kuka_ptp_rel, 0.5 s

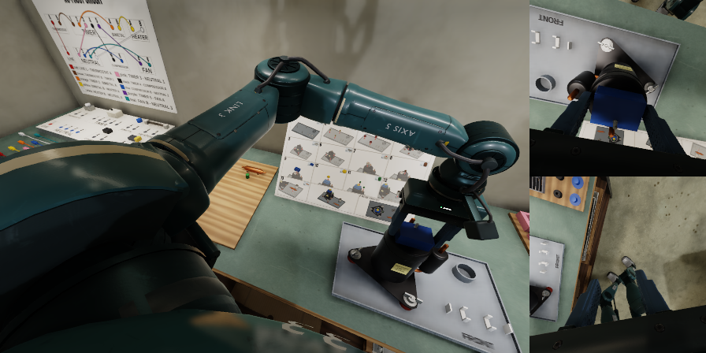R joints 114 74 -99 119 -77 100 80, 366 -329 278, -1 0 -100, -57 -82 1, 48. L joints 96 20 -101 88 -84 81 -87, 484 52 171, 1 -1 -100, -45 89 -1, 70. Torso joints 478. Base. Head 48 41. Camera 85 63 554, 50 56 -66, 75 -67 0

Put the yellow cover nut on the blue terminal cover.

R: PTP_REL {A1 0.02, A2 -0.05, A3 0.01, A4 0.01, A5 0.02, A6 0.02, A7 0.07}
L: PTP_REL {A1 4.83, A2 4.66, A3 2.79, A4 4.86, A5 3.79, A6 5.06, A7 2.66}
